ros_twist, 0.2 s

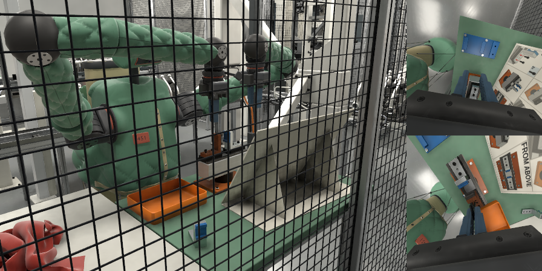R 489 39 1058, 0 0 -100, 96 -27 0, 4. L 456 276 1066, 0 0 -100, 100 -1 0, 25. Camera 1281 -689 1310, -73 63 -28, 66 75 -2

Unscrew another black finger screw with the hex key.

right_twist: {linear: {x: 0.015, y: -0.007, z: -0.003}, angular: {x: -0.01, y: 0.02, z: -2.21}}
right_gripper: {position: 0.000}
left_twist: {linear: {x: 0.002, y: 0.001, z: -0.001}, angular: {x: 0.00, y: 0.00, z: 0.00}}
left_gripper: {position: 0.025}
